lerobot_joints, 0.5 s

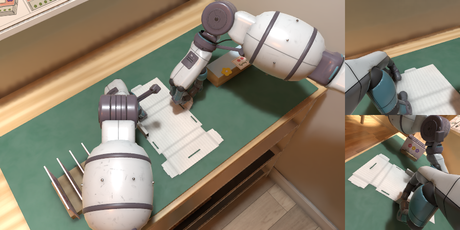R joints 51 29 -34 80 76 -83 -65, 701 -156 845, 0 0 -100, 1 100 0, 0, tips 25 46 131, 29 64 134, 9 54 88. L joints 46 13 -38 80 20 -57 44, 803 -26 808, 3 -34 -94, -100 -2 -3, 20, tips 26 -30 131, 25 -86 134, 9 -54 91. Torso joints 537. Base. Camera 301 190 1579, 44 -31 -84, -61 -79 -2
{"right_j1.pos": 50.9, "right_j2.pos": 29.3, "right_j3.pos": -34.4, "right_j4.pos": 79.9, "right_j5.pos": 75.7, "right_j6.pos": -82.8, "right_j7.pos": -65.0, "right_grip.pos": 0, "right_thumb_x.pos": 24.6, "right_thumb_y.pos": 46.0, "right_thumb_z.pos": 131.3, "right_index_x.pos": 28.5, "right_index_y.pos": 64.0, "right_index_z.pos": 133.7, "right_middle_x.pos": 8.6, "right_middle_y.pos": 53.8, "right_middle_z.pos": 87.8, "left_j1.pos": 46.3, "left_j2.pos": 13.2, "left_j3.pos": -38.0, "left_j4.pos": 80.1, "left_j5.pos": 19.9, "left_j6.pos": -57.2, "left_j7.pos": 43.6, "left_grip.pos": 16, "left_thumb_x.pos": 25.6, "left_thumb_y.pos": -30.1, "left_thumb_z.pos": 131.1, "left_index_x.pos": 25.3, "left_index_y.pos": -86.1, "left_index_z.pos": 134.3, "left_middle_x.pos": 8.5, "left_middle_y.pos": -54.1, "left_middle_z.pos": 91.1, "t1.pos": 537.0, "forward.pos": 0.0, "left.pos": 0.0, "turn_left.pos": 0.0}

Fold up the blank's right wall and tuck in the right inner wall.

{"right_j1.pos": 54.6, "right_j2.pos": 29.1, "right_j3.pos": -40.9, "right_j4.pos": 81.5, "right_j5.pos": 65.9, "right_j6.pos": -86.2, "right_j7.pos": -58.3, "right_grip.pos": 0, "right_thumb_x.pos": 26.1, "right_thumb_y.pos": 59.5, "right_thumb_z.pos": 125.2, "right_index_x.pos": 30.9, "right_index_y.pos": 49.3, "right_index_z.pos": 125.7, "right_middle_x.pos": 8.7, "right_middle_y.pos": 53.8, "right_middle_z.pos": 81.2, "left_j1.pos": 46.0, "left_j2.pos": 13.0, "left_j3.pos": -38.1, "left_j4.pos": 79.5, "left_j5.pos": 19.4, "left_j6.pos": -56.2, "left_j7.pos": 43.6, "left_grip.pos": 19, "left_thumb_x.pos": 23.8, "left_thumb_y.pos": -28.4, "left_thumb_z.pos": 133.1, "left_index_x.pos": 24.7, "left_index_y.pos": -87.3, "left_index_z.pos": 135.0, "left_middle_x.pos": 8.6, "left_middle_y.pos": -54.1, "left_middle_z.pos": 91.2, "t1.pos": 536.3, "forward.pos": 0.0, "left.pos": 0.0, "turn_left.pos": 0.0}
